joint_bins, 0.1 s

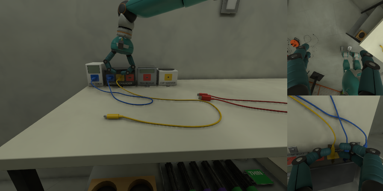R joints 115 65 -87 68 108 -73 -37, 661 -259 64, 10 19 -98, 44 87 21, 18, tips 0 -18 129, 12 17 131, -12 17 130. L joints 159 79 -106 80 -61 106 -58, 521 314 336, 0 0 -100, 0 -100 0, 126, tips 0 75 145, 12 -74 147, -12 -74 147. Torso joints 352. Base. Head -34 20. Camera 168 -53 154, 78 -53 -34, -56 -83 0

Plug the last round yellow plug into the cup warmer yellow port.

134 127 126 139 122 118 126 37 128 128 128 128 128 128 128 128 128 128 128 128 128 128 128 128 255 128 128 128 128 128 128 128 128 128 128 128 128 128 128 128
